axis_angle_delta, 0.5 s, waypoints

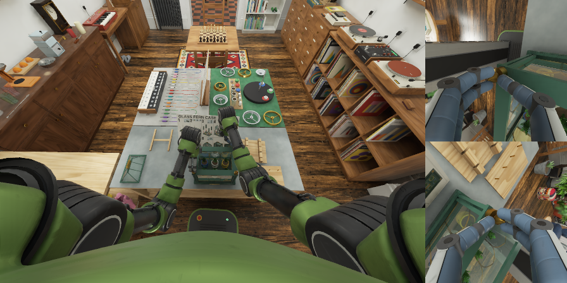R 531 -103 223, -40 -48 -78, -50 -60 62, 5, tips 0 -11 144, 12 10 146, -12 13 146. L 367 124 224, -62 3 -78, 78 -3 -62, 4, tips 0 10 144, 12 -11 145, -12 -11 147. Base. Camera 102 5 986, 51 3 -86, 5 -100 0

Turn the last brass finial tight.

right position: 0.1 -0.4 -0.2; rotation: 0.00 -0.02 -1.00 21.6; gripper: 0.2; thumb: 0.0 0.0 0.1; index: 0.0 0.0 0.0; middle: 0.0 -0.2 -0.1
left position: 0.0 -0.1 -0.1; rotation: -0.11 -0.13 -0.99 3.4; gripper: 0.0; thumb: 0.0 -0.3 -0.1; index: 0.0 0.1 0.0; middle: 0.0 0.4 -0.2
base: 0.0 0.0 0.0
